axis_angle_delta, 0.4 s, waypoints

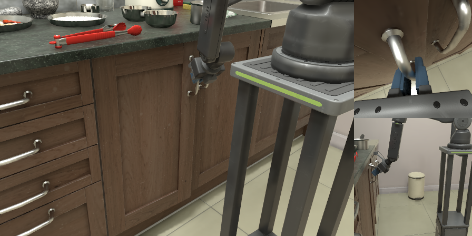R 512 -184 714, 75 -14 -64, -17 -99 1, 11. Camera -259 450 1052, 73 -52 -45, -57 -82 3

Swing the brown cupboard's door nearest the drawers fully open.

position: -6.8 1.0 0.0; rotation: 0.05 0.00 -1.00 16.8; gripper: 0.0
